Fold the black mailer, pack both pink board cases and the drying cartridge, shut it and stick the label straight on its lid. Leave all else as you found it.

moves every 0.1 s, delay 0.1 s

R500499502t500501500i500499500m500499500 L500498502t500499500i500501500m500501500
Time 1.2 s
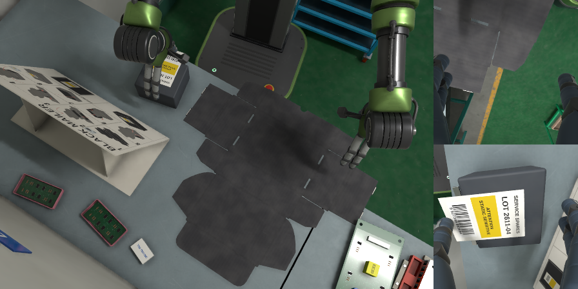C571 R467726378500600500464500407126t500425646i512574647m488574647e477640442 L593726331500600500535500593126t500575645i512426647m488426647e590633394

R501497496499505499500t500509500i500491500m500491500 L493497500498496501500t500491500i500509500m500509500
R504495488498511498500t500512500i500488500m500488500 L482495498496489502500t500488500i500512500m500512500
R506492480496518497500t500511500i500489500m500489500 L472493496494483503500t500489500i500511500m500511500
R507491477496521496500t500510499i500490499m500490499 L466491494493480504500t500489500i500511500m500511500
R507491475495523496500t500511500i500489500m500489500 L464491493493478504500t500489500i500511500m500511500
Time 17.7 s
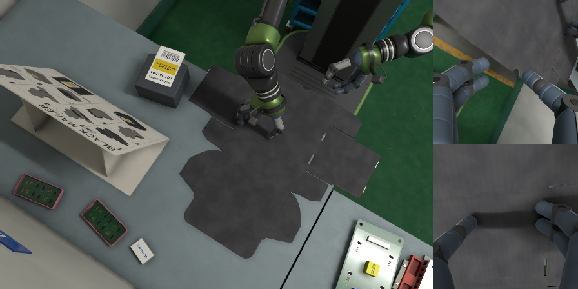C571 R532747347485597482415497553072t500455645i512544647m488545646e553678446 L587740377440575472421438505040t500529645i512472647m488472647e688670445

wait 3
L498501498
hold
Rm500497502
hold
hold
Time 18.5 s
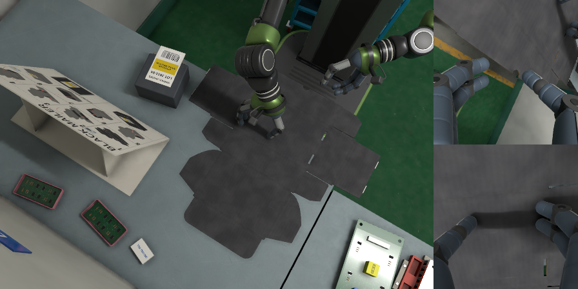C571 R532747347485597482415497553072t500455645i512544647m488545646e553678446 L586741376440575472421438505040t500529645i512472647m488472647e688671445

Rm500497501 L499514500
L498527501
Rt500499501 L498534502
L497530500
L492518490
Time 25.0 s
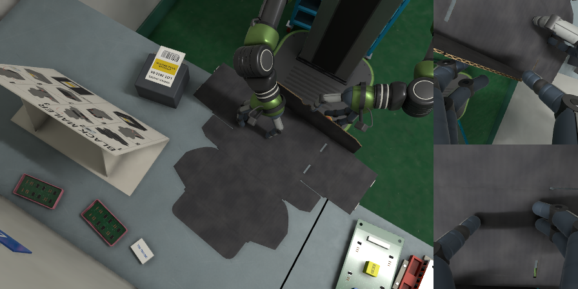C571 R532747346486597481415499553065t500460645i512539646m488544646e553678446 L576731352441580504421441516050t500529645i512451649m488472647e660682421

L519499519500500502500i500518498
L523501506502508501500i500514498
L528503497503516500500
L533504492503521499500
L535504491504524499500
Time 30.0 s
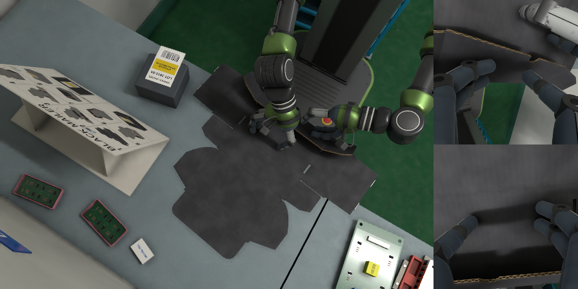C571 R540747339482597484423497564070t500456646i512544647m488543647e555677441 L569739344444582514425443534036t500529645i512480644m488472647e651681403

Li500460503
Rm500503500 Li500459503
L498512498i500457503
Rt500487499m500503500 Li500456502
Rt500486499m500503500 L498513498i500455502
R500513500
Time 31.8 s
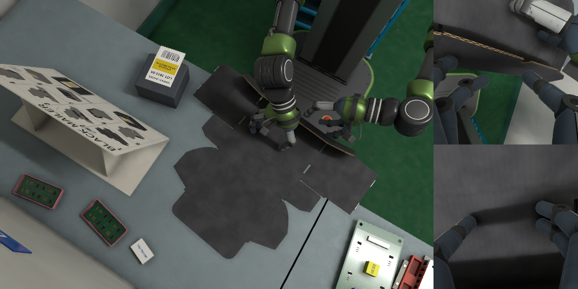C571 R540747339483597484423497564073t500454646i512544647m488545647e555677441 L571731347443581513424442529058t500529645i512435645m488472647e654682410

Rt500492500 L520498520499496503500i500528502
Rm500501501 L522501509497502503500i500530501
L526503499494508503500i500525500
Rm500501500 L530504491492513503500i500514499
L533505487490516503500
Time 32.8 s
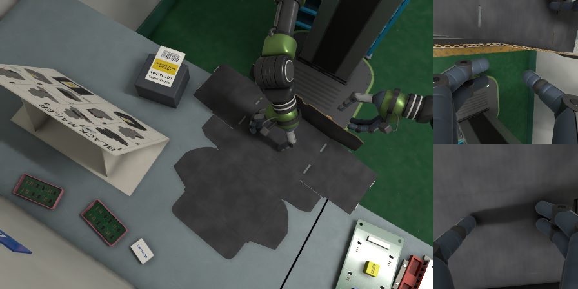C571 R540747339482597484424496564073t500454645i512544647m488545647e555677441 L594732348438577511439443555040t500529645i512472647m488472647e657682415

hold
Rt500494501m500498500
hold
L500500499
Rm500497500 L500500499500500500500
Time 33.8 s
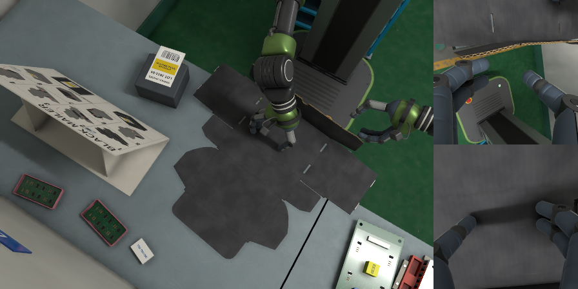C571 R540747339483597484423497564073t500454646i512544647m488545646e555677441 L599732342436576514449445566040t500529645i512472647m488472647e655682405

L479497473506502498500
R499513502 L479498478509501494500
Rt500495500m500496501 L480498483513500490500
L480498486515500487500
L479499487516500486500
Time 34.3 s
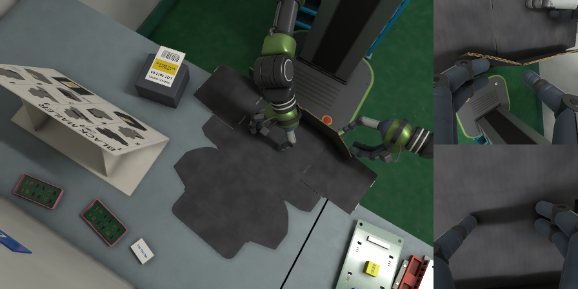C571 R541747339483597483423498564071t500455646i512544647m488543647e555677441 L592731332440577523448441562040t500529645i512472646m488472647e651679390

L477502490513501487500
Rt500493501 L473507495509502489500
L468512500503503491500
Rt500491502m500502500 L464516504499504493500
Rm500502499 L462521509496506493500i500504502
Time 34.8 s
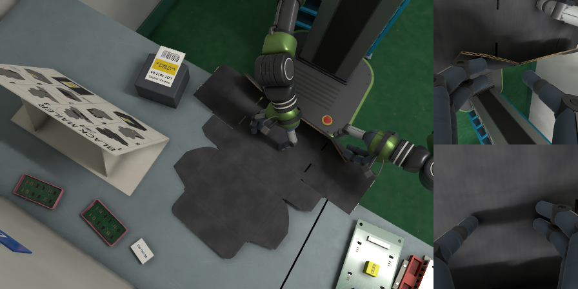C571 R541746338483597482423499564068t500457645i512544647m488541647e555677441 L586730329455582536437442553041t500529645i512469645m488472647e646675379

Rt500489502 L460527513494509494500
Rt500487501 L461530518494512495500i500506505
Rt500486501m500501500 L464530523495513496500i500507505
Rt500487501 L469527525496513498500i500507505
L469526526497513500500i500510505
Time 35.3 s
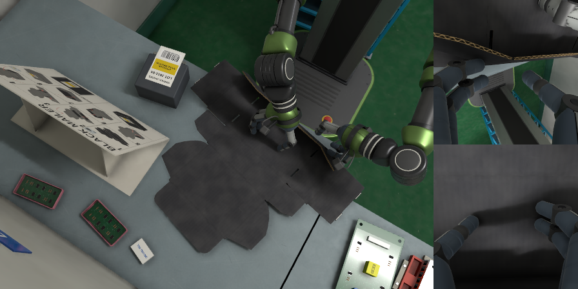C571 R540745338482597482424499565069t500457645i512544647m488543646e555677441 L576736333469590532435456562043t500529645i512466644m488472647e640674379

R495501496500500500500t500488500 L499501495502499499500t500502500i500512504m500498500 B500500500
Li500519501
R497497497t500495500 Li500521499
Rt500507500 Li500512498
Rt500510500 Li500506497
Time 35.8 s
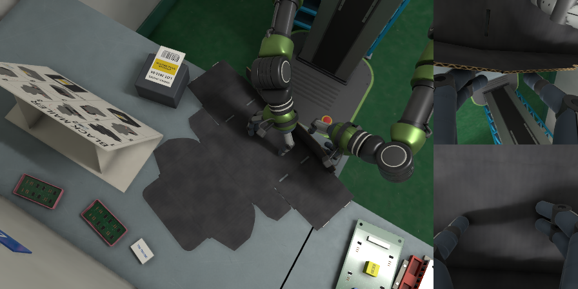C571 R539747337483597483425499566082t500444646i512544647m488544646e555677442 L573738334473591531434459563041t500531645i512474650m488470647e639675380

Rt500509499 Li500502497
L501500501i500494498
Li500491500
Li500491500
hold
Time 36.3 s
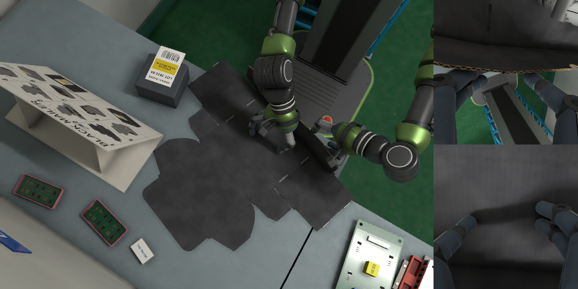C571 R539746337482597482424498566072t500455645i512544647m488544647e555677442 L575737334472591532435458563041t500531645i512476646m488470647e640675381

R501492501 L505493499499496501500t500508500i500489500m500492500
R501482502 L510484495498491501500
R494480501499500499500 L512481492498486502500t500507500
R484485501498501499500 L510484491498484501500
R466492500496502499500 L506491490499483501500
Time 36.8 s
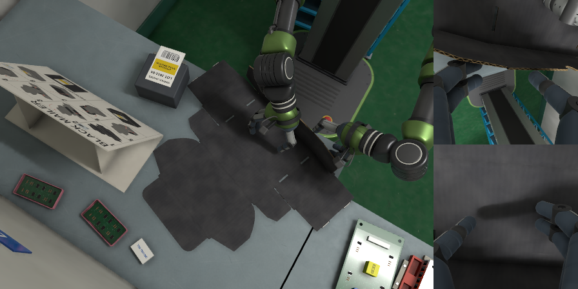C571 R539742337483597482424499565072t500455645i512544647m488544647e555677442 L577733332469591528431458559057t500538645i512463647m488463647e643676384

R450497499494503499500 L502495489500482500500
R437500499492504499500 L501499489500481500500
R432500499491504499500 L500500489500482500500
R430499499491504499500 L500504491499484500500
R430499500491504499500 L500508493499487500500
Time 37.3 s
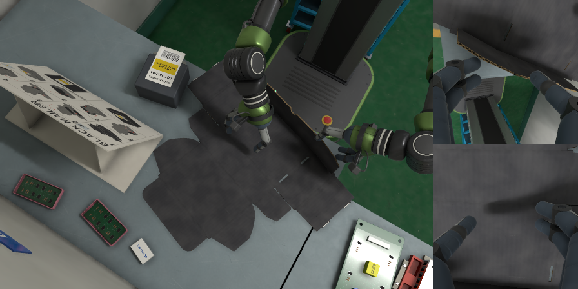C571 R520741336484595475427506568072t500455645i512544647m488544647e550676441 L578731327462591519418458540059t500539645i512462647m488462647e646678389

R430499499491504499500 L501516496500490500500
R431499500491505499500 L501525499
R446498500493504500500 L501524501
R467498500 L500516501
hold
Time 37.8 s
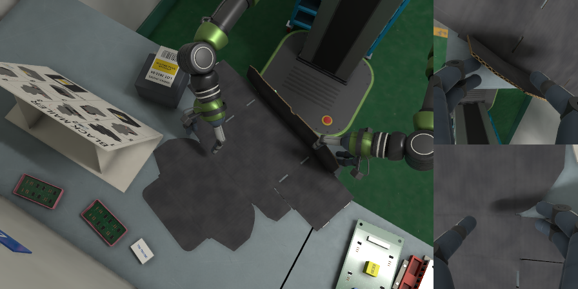C571 R491740335484592464432516571072t500455645i512544647m488544647e537671436 L578739325460591514414458529059t500539645i512462647m488462647e647679391

R497499501
hold
hold
hold
hold
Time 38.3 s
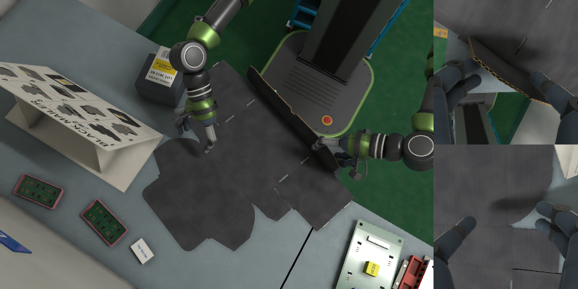C571 R489740335483591463432516571072t500455645i512544647m488544647e536671436 L578740325460591514414458529059t500539645i512462647m488462647e647679391

R501500500 L501499501
hold
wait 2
R500506502 L501499502499499501500
R498512503
R498515504
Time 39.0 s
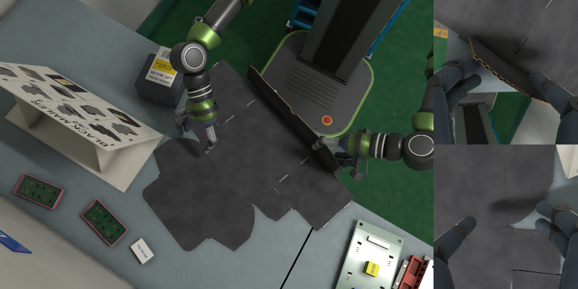C571 R489741335483591463432516571072t500455645i512544647m488544647e536671436 L579740325460591513414458528059t500539645i512462647m488462647e648679391

R499513502 L500500502
R504508499 L500500503
R510503496
R514500494 L501500503
R515500494 L502501503
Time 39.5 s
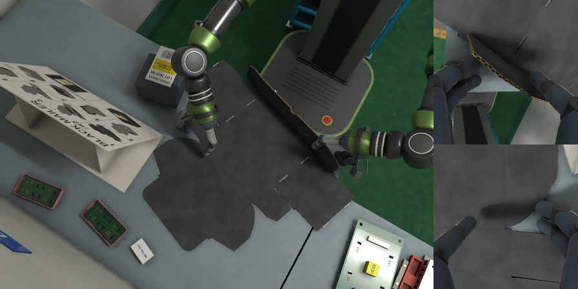C571 R490745334483591463432516572073t500455645i512544647m488546646e536670435 L578740326459591512414458528059t500539645i512462647m488462647e648679393

R515500497499499499500 L505501507500499500500
R515500500499497499500m500497500 L509500512500497500500
R517500501500493499500 L515500521500493500500
R520500499500490500500 L520499528500490500500
R523500496500487500500m500497500 L522500534500487500500
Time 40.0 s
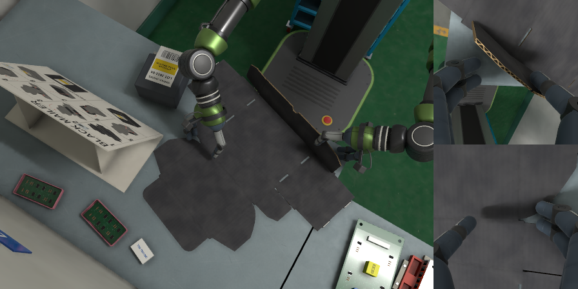C571 R496745333485591462429516568073t500455645i512544647m488545646e538671435 L581740330459591511413458524059t500539645i512462647m488462647e650680397

R525500494499486500500 L523499536500486500500
R526500491499485499500m500497501 L522500538500485500500
R526500491500484499500 L521500539500484501500
R524501491500486499500m500497501 L517500535500486501500
R520501493500489499500 L513500528500489500500
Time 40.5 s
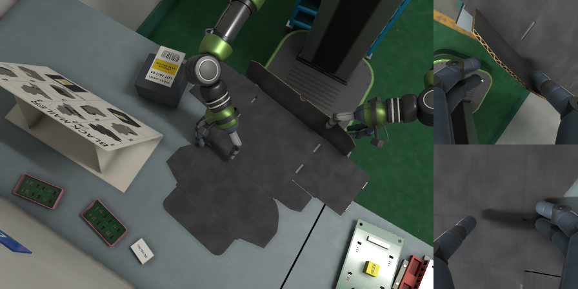C571 R505745330492591460417516553072t500455645i512544647m488544647e538670432 L590740344458591502410458506060t500539645i512462647m488462647e659682419

R511493495 L506499515
R503485497 L501500504500497500500
R500479500500499500500m500498500
R504480504501500501500m500501499
R514487513503501502500 L500499500
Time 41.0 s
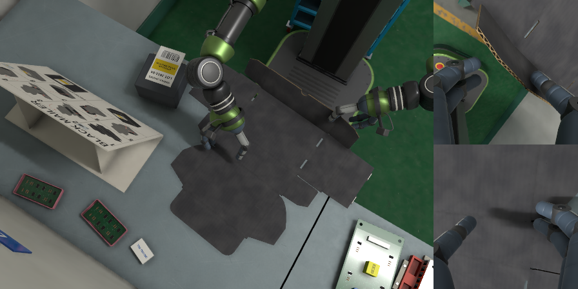C571 R509741328496591460413516546071t500455645i512544647m488542647e538669430 L592740349458591499409458499060t500539645i512462647m488462647e662681429

R526496521506502502500m500502500
R537503531510502504500
R546508537513503505500m500501500
R550510541515504505500
R550510541515504505500
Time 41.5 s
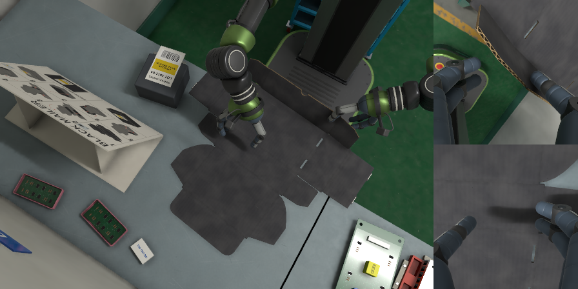C571 R521741339490595471414507550072t500455645i512544647m488544647e547675440 L592740349457590499410457499060t500539645i512462647m488462647e662681429

R536506530
R520503517506502502500
hold
hold
hold
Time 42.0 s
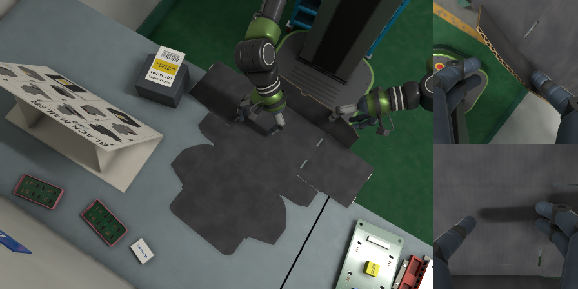C571 R532743348486597483415497553072t500455645i512544647m488544647e554679448 L592740349457590499410457499060t500539645i512462647m488462647e662681428

hold
R497502501500504501500 L497500492500508501500t500496500i500504500m500504500
R493505500500508501500 L494501484500515501500t500490500i500505500m500505500
R492509500500509501500 L492501479500521501500t500495500i500505500m500505500
R494512499500508501500 L492500480500523501500t500495500i500505500m500505500
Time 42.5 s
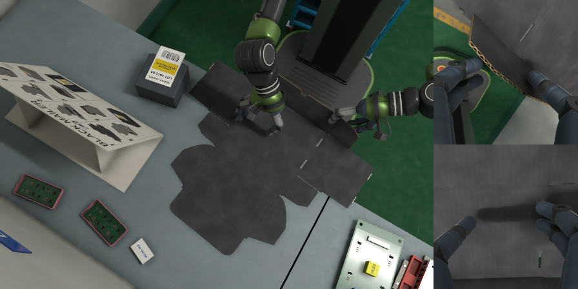C571 R531745348484597484419496559072t500455645i512544647m488544647e554679448 L590741345457590504411457511049t500533646i512466647m488466647e659682420

R497513500501505502500 L494499483500524501500t500496500i500505500m500505500
R500513500 L495497487499525501500i500502500m500502500
R501509501 L496497490498525501500t500488497i500509498m500509498
L496497493497525501500t500481493i500515496m500514496
R500509502t500499501 L495498493497524501500t500502500i500502500m500501500
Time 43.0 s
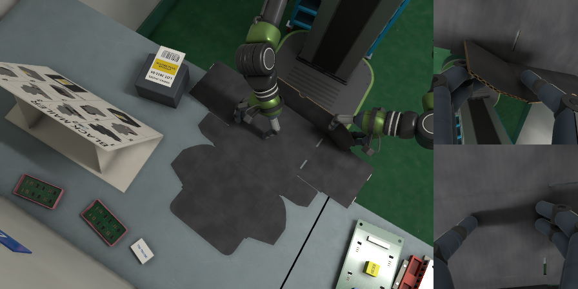C571 R530747347482597484422496562071t500456645i512544647m488544646e554678447 L588740340459590516419456538035t500524644i512472646m488473646e654682406

L494498494497523501500
Rt500498501 L496499496498517501500t500513504i500495502
Lt500505502i500497501
Rt500497502
Rm500499501 L499499500t500499500
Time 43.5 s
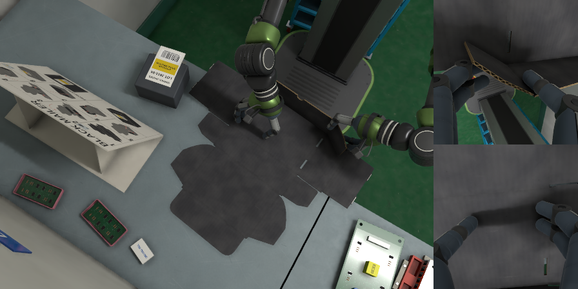C571 R530747347483597484422497562070t500457645i512544647m488545646e554679447 L587740338462590523431456558041t500530646i512471647m488473646e649680394

Rt500496502
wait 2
Rt500495501
Rm500499500 L499501499
Li500501500
Rt500495500
Li500501499
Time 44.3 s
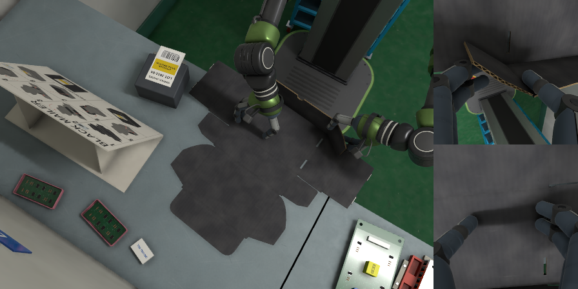C571 R530747347483597483421497562071t500456646i512544647m488544647e554679447 L587740338463590523431456558040t500529646i512471647m488472646e649680394

Rt500494500
Li500501499
hold
L495499496501500500500i500501500
L486497489504500499500
L477496486505501499500
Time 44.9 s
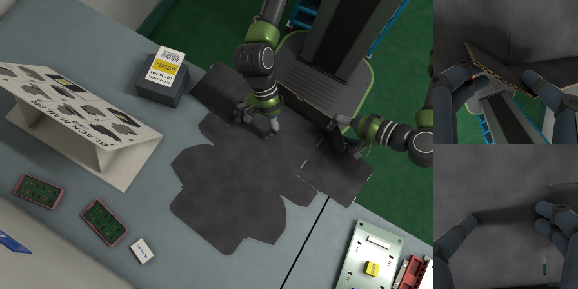C571 R530747347483597484421497562071t500456645i512544647m488544646e554679447 L586740338463590524431456558040t500529646i512472646m488472646e649680394

L469497488505502499500
Rt500494501m500500501 L466499495503504500500
L465501504502506500500
Rt500493501 L468502511500509500500i500502500
L472504517499510499500
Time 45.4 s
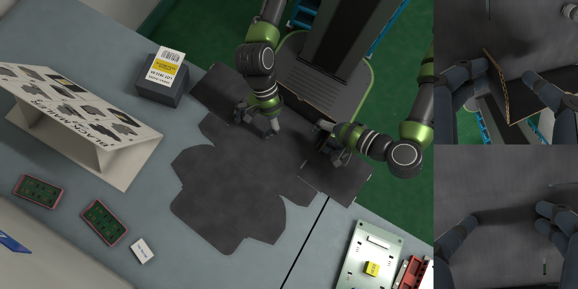C571 R530747347483597484421497562071t500456646i512544647m488544647e554679447 L573740336465589531434454560040t500529646i512472646m488472646e641675382

Rt500493500 L476506521498511498500
L480509525497511497500i500500501
L485509530496511497500i500499500
L492508535497511498500
L497506532498509499500
